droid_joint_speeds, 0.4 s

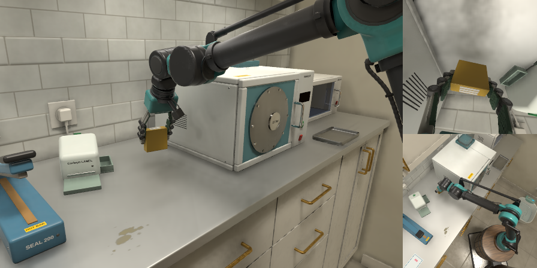R joints -47 26 108 -7 66 17, 762 507 987, 37 22 -90, -52 85 0, 69. Camera -101 358 1274, 95 0 -31, 1 -100 2

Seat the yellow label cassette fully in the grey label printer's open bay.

[0.02, 0.06, -0.03, 0.34, -0.04, -0.80, 0.53]
